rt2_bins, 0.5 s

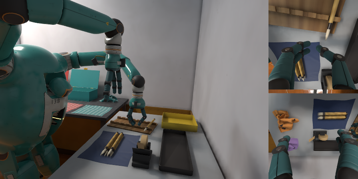R 463 -164 292, 0 0 -100, 0 100 0, 126, tips 0 -75 146, 12 74 147, -12 74 147. L 523 136 72, 1 0 -100, 99 -13 1, 15, tips 0 16 145, 12 -15 147, -12 -16 146. Base. Camera 640 -789 420, -15 98 -17, 99 15 5

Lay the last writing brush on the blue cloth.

0 128 128 128 128 128 128 0 128 128 128 128 128 128 128 128 128 166 195 130 128 129 115 225 128 128 128 128 128 128 128 128 128 128 128 128
